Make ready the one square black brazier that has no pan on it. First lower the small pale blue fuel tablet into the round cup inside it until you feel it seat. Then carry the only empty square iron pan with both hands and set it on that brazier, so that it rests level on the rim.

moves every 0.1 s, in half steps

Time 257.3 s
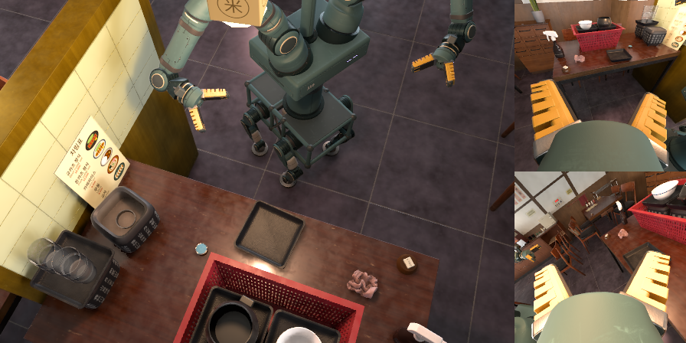C563 R457776439582519445442533425087e469709500 L629795485442525423424518563087e632717569

R500500500500500500461
R498508490503504501500
R494520476506508504500
R492536460512514508500
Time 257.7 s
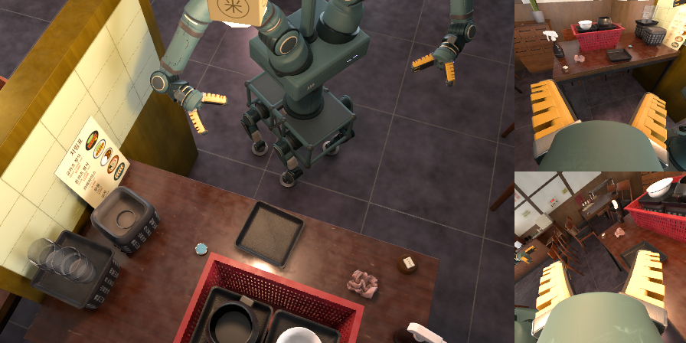C563 R457779436579522443439534428067e468710500 L629795485442525423424518563087e632717569

R487548445515520511500
R483556435519524514500
R482564427522526515500
R480568424522528515500
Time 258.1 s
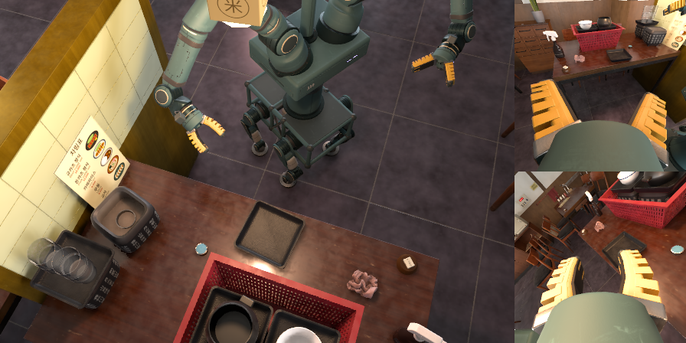C563 R453792422566538435425537445050e465713495 L629795485442525422424518563087e632717569

R480568424522528515500
R481566425522528517500
R480568424524528516500
R480566424522528517500
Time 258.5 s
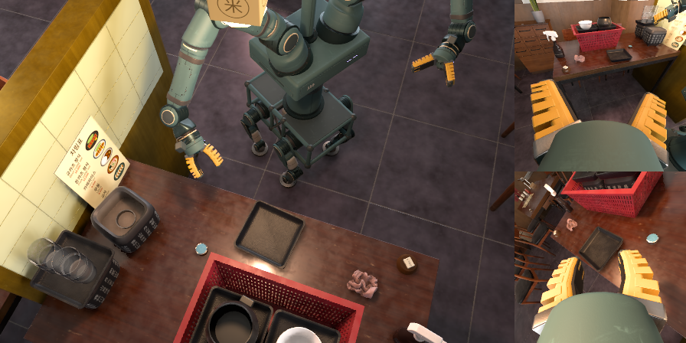C563 R449806406548555432412535467050e462719488 L629795485442525422424518563087e632717569

R480568424522528517500
R481566425522530517500
R481568425522530517500
R480568424522528517500
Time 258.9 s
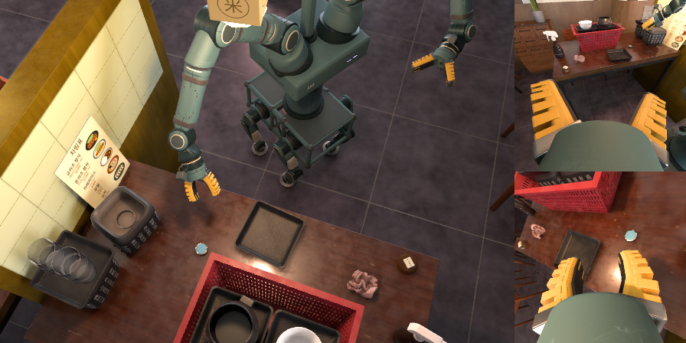C563 R445821390527570434404528491050e461727478 L629795485442525422424518563087e632717569

R480570424522528517500
R481570425522528515500
R483572429522528515500
R483576434522528517500
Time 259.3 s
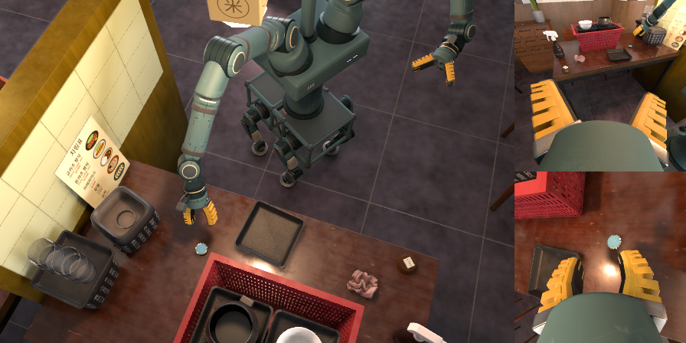C563 R441836374507582443403518513050e466739462 L629795485442525422424518563087e632717569

R483582435522530517500
R485578445520526516500
R489570459517522514500
R493558473514518512500
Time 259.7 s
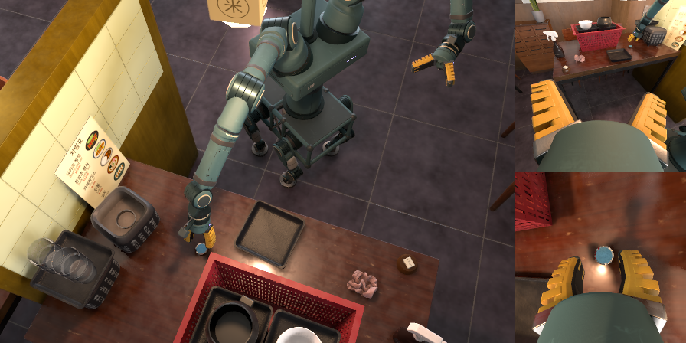C563 R438852364490589456405505532050e480758446 L629795485442525422424518563087e632717569

R495544483510514509500
R496530491507510506500
R498516496504506505500
R498506501
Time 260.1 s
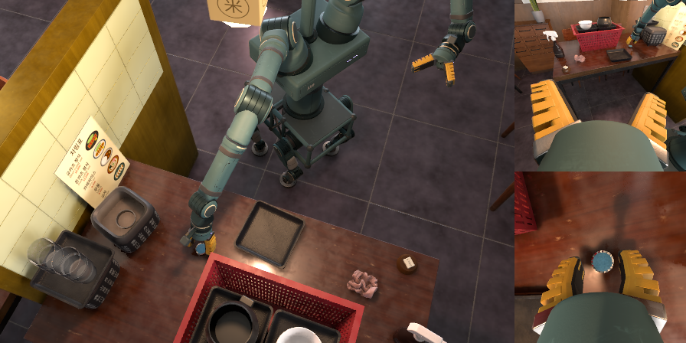C563 R438857362484591461407500538050e486768441 L629795485442525422424518563087e632717569

hold
hold
R500504500
R500518500
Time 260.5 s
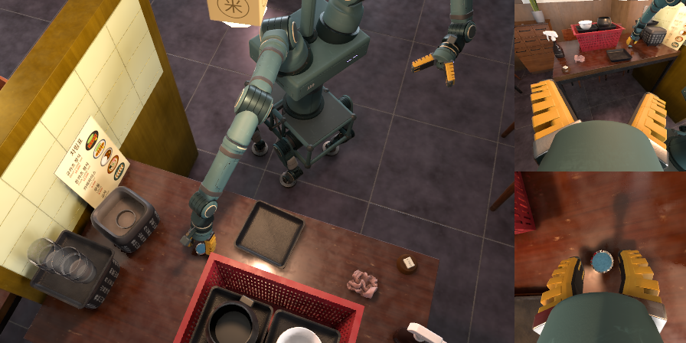C563 R438858362484590461407500538050e486768441 L629795485442525423424518563087e632717569

R498534501
R496536502
R498526501
R500512500498500501500
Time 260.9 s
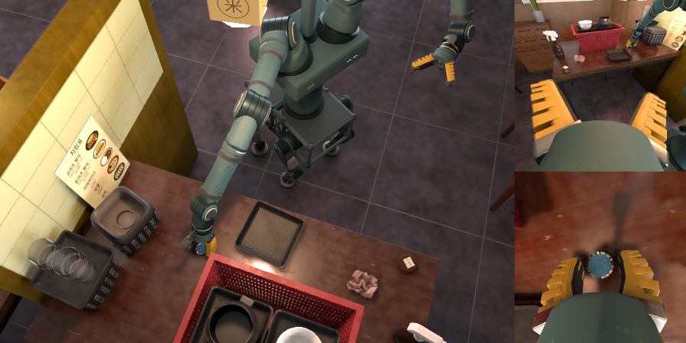C563 R437864362484590461407500538050e485773440 L629795485442525423424518563087e632717569

hold
hold
R500500500500500500475
hold
hold
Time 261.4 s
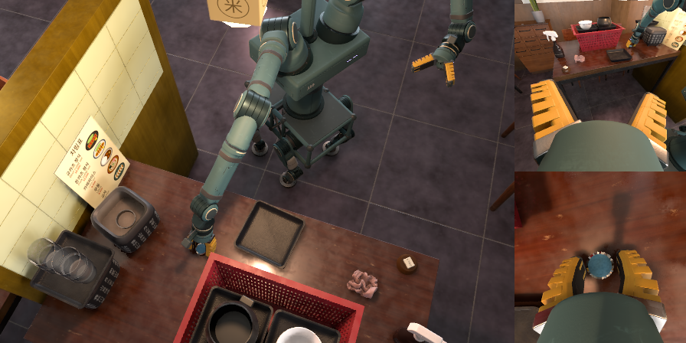C563 R437864362483590460408500538037e485773440 L629795485442525423424518563087e632717569

hold
hold
hold
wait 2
R493488503500500500490
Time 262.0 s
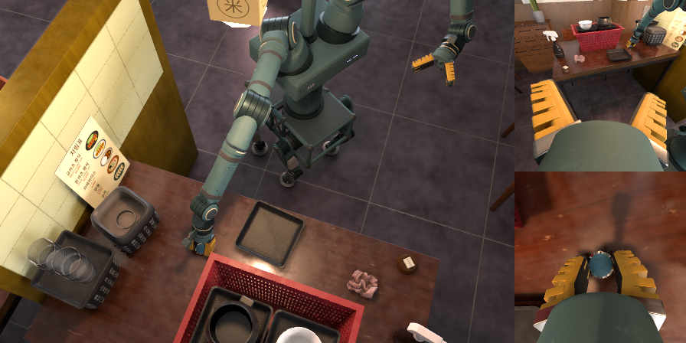C563 R437864362483590460408500538033e485773440 L629795485442525423424518563087e632717569

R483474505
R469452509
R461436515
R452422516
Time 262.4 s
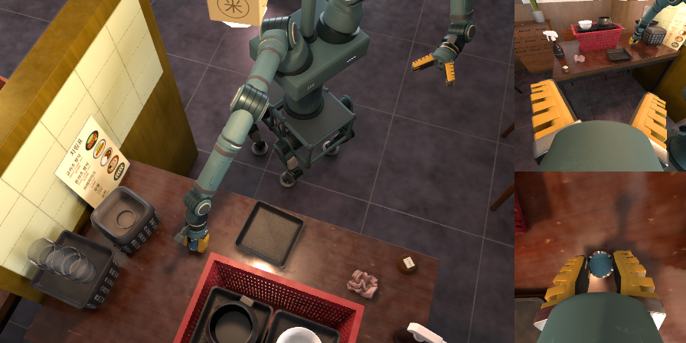C563 R432855364483590460408500538032e482767442 L629795485442525423424518563087e632717569

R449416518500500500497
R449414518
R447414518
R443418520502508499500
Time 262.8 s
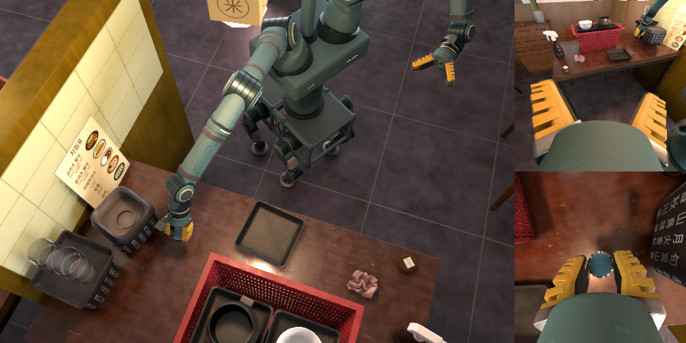C563 R421837368483590460408500538029e478757447 L629795485442525423424518563087e632717569

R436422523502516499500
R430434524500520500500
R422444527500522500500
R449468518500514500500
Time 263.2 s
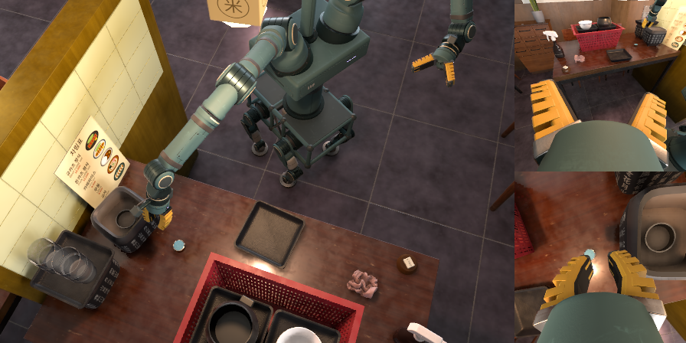C563 R406823373478590463413500550025e473754450 L629795485442525423424518563087e632717569

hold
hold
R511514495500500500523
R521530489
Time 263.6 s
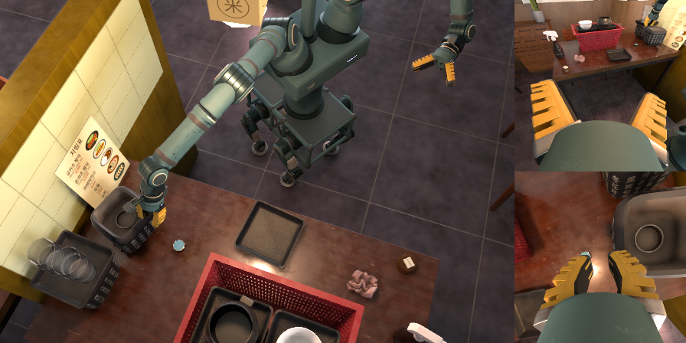C563 R404822374477590463415500552025e472754450 L629795485442525423424518563087e632717569

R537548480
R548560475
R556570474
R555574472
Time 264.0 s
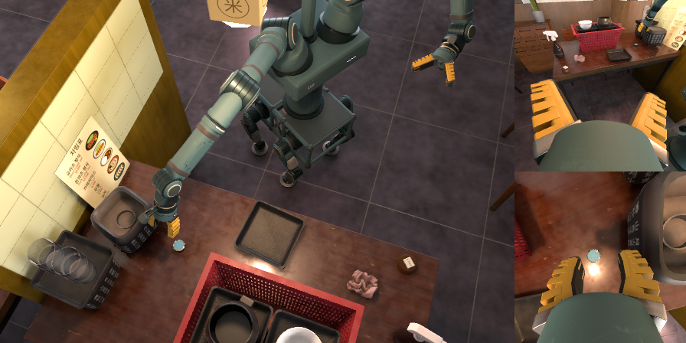C563 R413834369478590464415500552049e477759446 L629795485442525423424518563087e632717569

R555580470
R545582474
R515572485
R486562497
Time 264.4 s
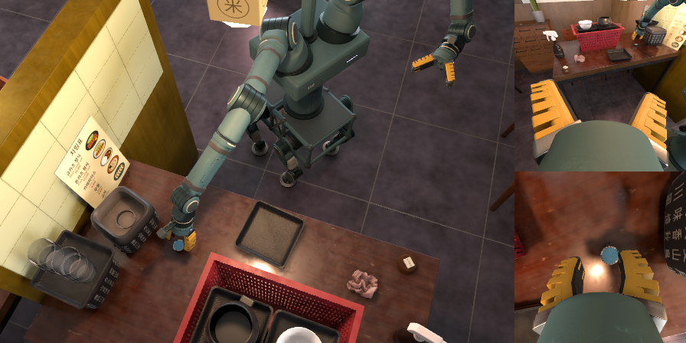C563 R422850364478590464415500552049e480770442 L629795485442525423424518563087e632717569

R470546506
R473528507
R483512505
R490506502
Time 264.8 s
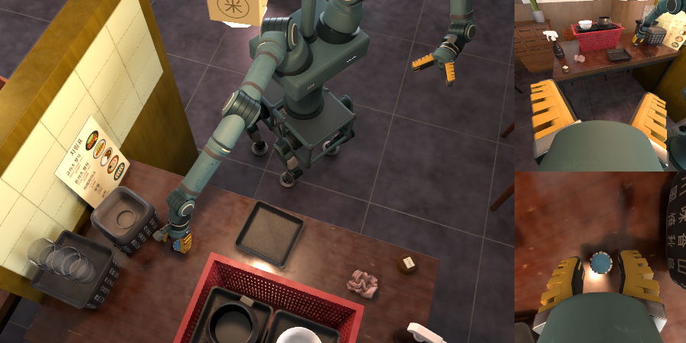C563 R417857365478590464415500552049e476777442 L629795485442525422424518563087e632717569

hold
hold
hold
R503516501
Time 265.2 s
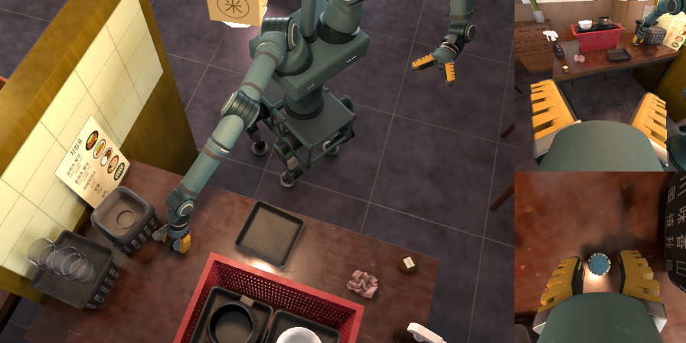C563 R416858365478590464415500552049e475777443 L629795485442525423424518563087e632717569

R504534500
R506536499
R506524499
R503512501
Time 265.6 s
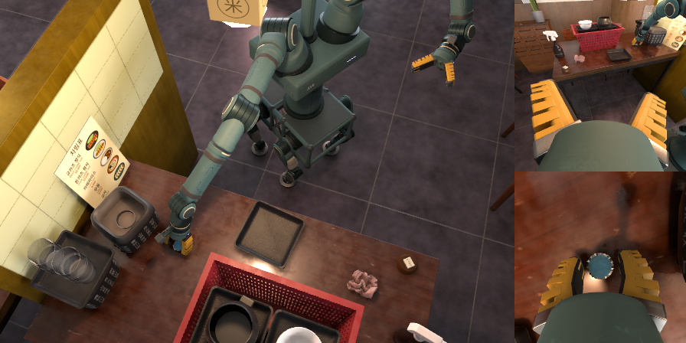C563 R418864365478590463415500552049e475781442 L629795485442525423424518563087e632717569

hold
hold
R500500500500500500475
hold
hold
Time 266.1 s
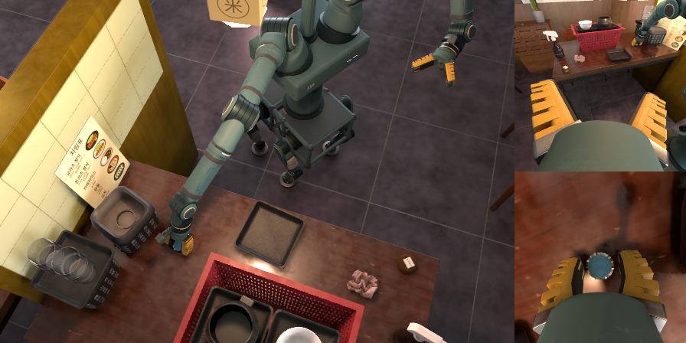C563 R418865366478590463415500552049e475782442 L629795485442525423424518563087e632717569

hold
hold
hold
hold
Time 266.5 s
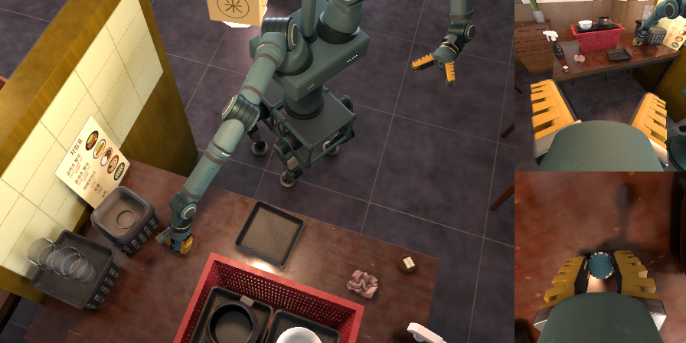C563 R418864366478590463415500552033e475781442 L629795485442525423424518563087e632717569

hold
R496488502
R491470504500500500490
R485446506
R482428510
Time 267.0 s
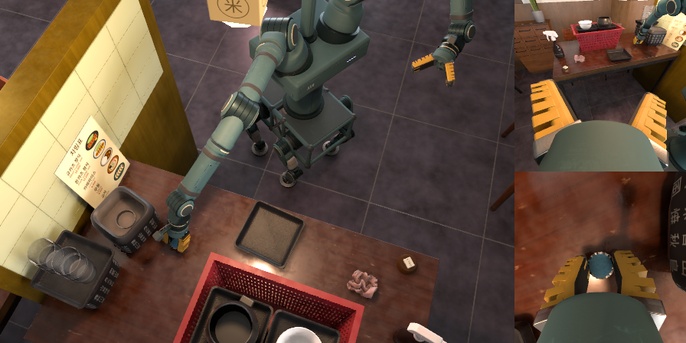C563 R416859366477590463415500552033e475777443 L629795485442525423424518563087e632717569

R476414510
R472406512500500500496
R471406514500502500500
R467404514500504500500
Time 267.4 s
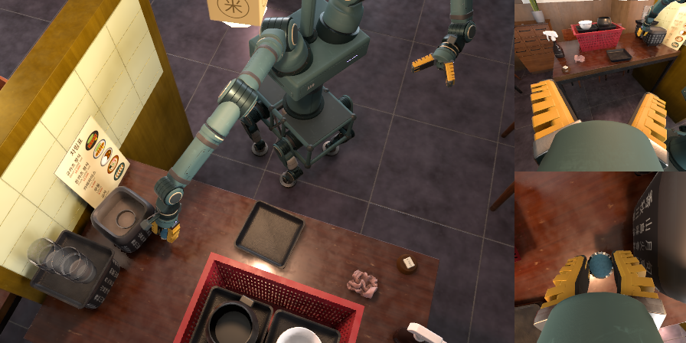C563 R410839369477590463415500552032e474764446 L629795485442525423424518563087e632717569

R458412518500508500500
R445418524500510500500
R432438529500512500500
R421456534500514500493
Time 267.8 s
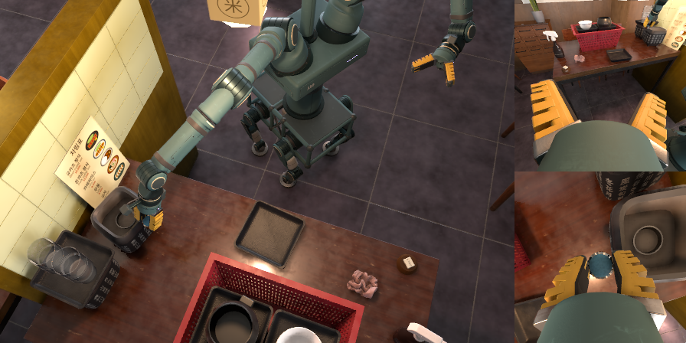C563 R399822374475590465419500558033e469759449 L629795485442525423424518563087e632717569

R412480540502514499500
R410500538500512500500
R415528536500512500500
R430554530500508500500
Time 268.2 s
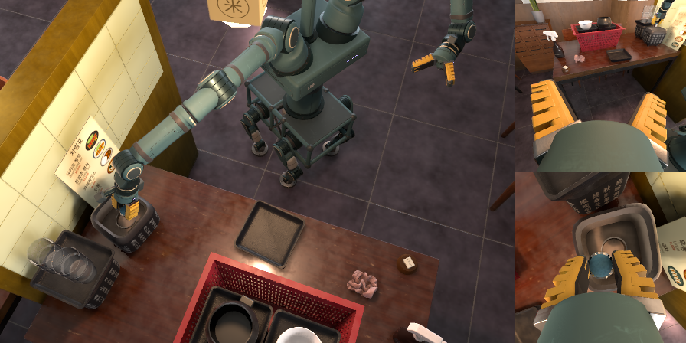C563 R381822382472590468425500566033e457767454 L629795485442525423424518563087e632717569

R458566518
R480570509
R496556502
R500544500
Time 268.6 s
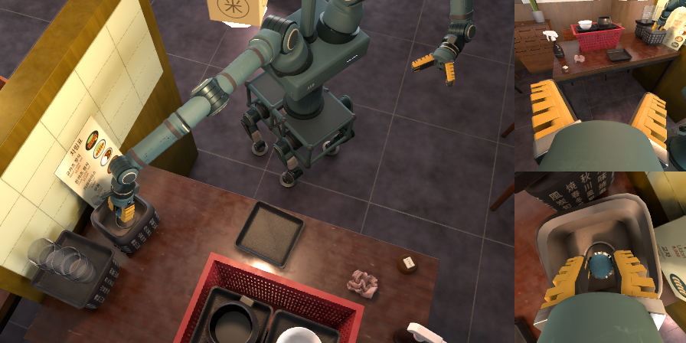C563 R375835384471590468426500567033e451778455 L629795485442525423424518563087e632717569

R502528499
R502516499
hold
R500500500500502500500
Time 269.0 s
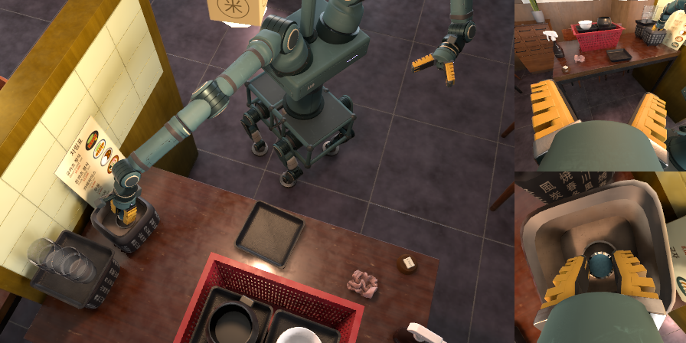C563 R375839384471590468426500567033e451780455 L629795485442525423424518563087e632717569

hold
hold
R500502500
R500506500
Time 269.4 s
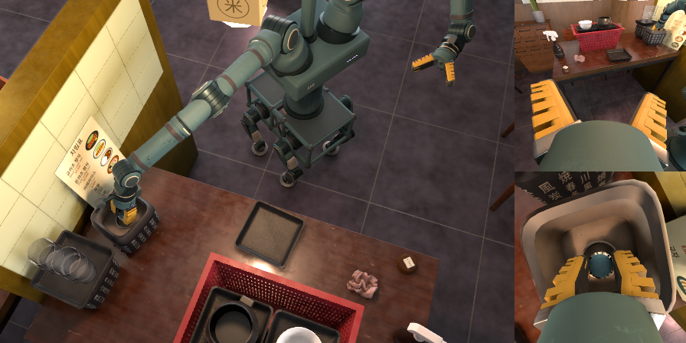C563 R375840384471590469426500567033e451780455 L629795485442525423424518563087e632717569

R500510500
R501510497
R501510497
R502512499
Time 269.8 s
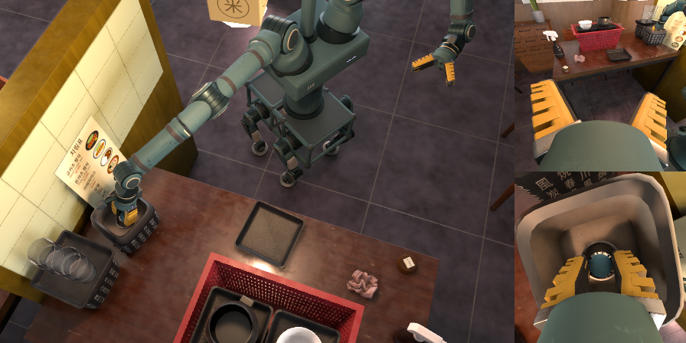C563 R375842384471590469426500567033e451782455 L629795485442525423424518563087e632717569

R500514500
R500512500
R500512500
R500510500
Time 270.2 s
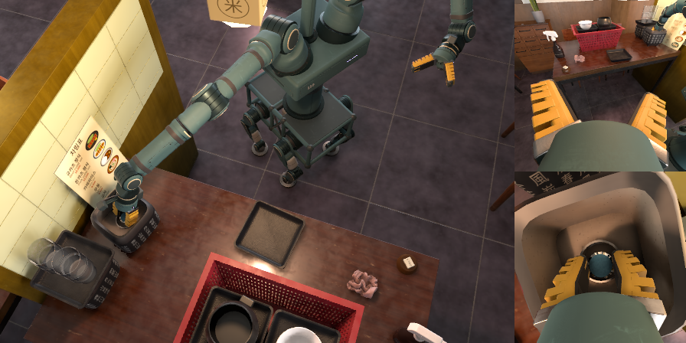C563 R375844384471590468426500567033e451783455 L629795485442525423424518563087e632717569

R500500500
hold
hold
hold
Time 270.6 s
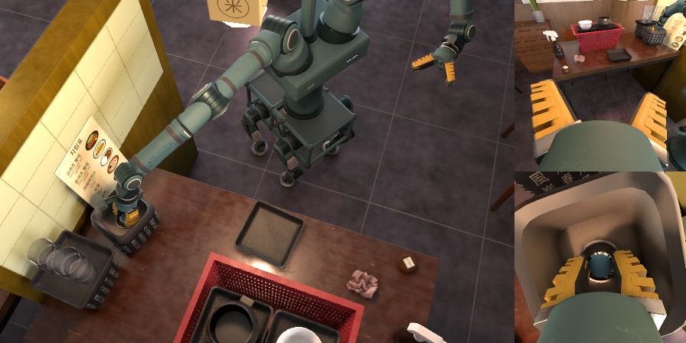C563 R375844384471590469426500567033e451783455 L629795485442525423424518563087e632717569

hold
hold
R500500500500500500515
hold
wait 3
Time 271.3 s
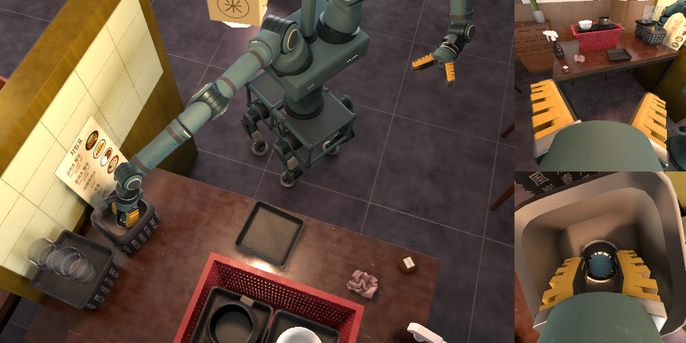C563 R375844384471590469426500567045e451783455 L629795485442525423424518563087e632717569

hold
R500498500
R501488502
R503472503
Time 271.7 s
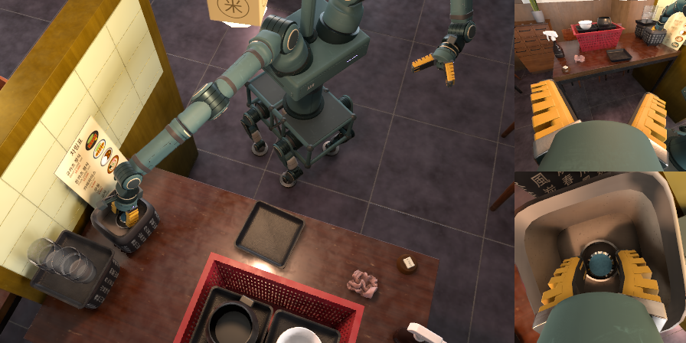C563 R375842384471590469426500567044e451782455 L629795485442525423424518563087e632717569

R505454507
R508442508498498501500
R513436505493496505500
R523440499489494509500
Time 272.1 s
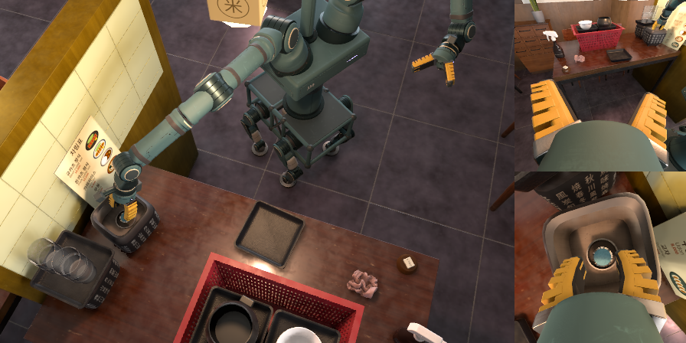C563 R377832385470589466425500566044e456769454 L629795485442525422424518563087e632717569

R540454492486492513500
R554472484484492513500
R562492478484492513500
R560506477484492513500
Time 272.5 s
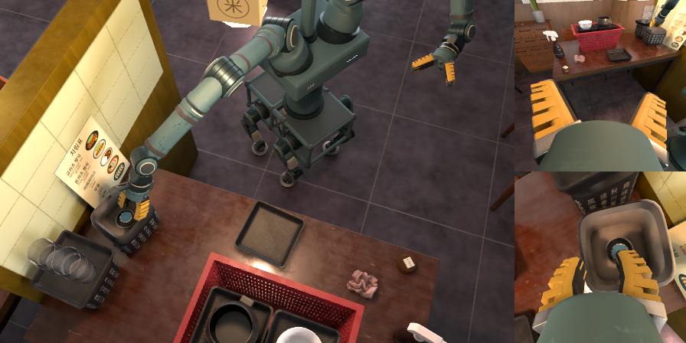C563 R389825382464580453421500561044e465752454 L629795485442525423424518563087e632717569

R545526479486492513500
R523538483489494509500
R507546491493496505500
R498538496
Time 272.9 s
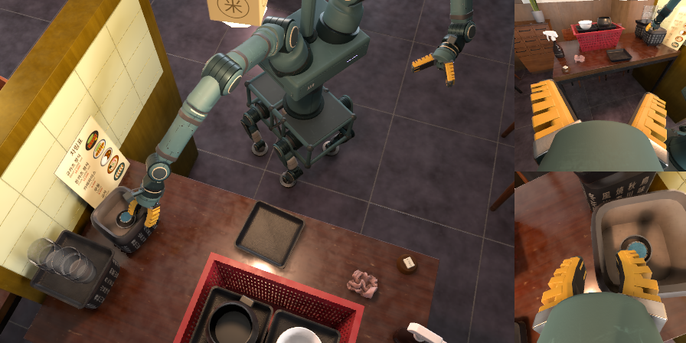C563 R394833379461575446419500558044e464751456 L629795485442525423424518563087e632717569

R499528498
R501518497
R497508499
hold
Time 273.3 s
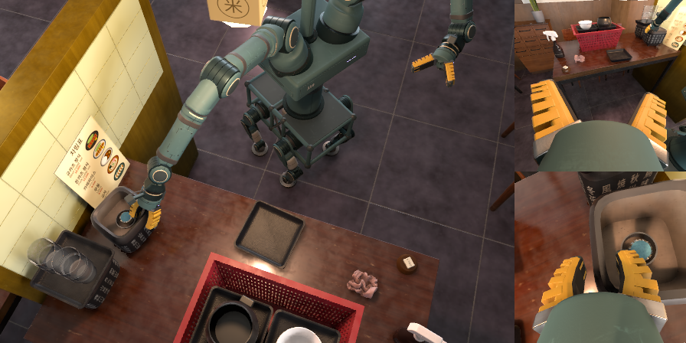C563 R393836378461574446419500558044e462754455 L629795485442525423424518563087e632717569

hold
R502500499500500500460
R502502499500500500460
R500502500500500500460
hold
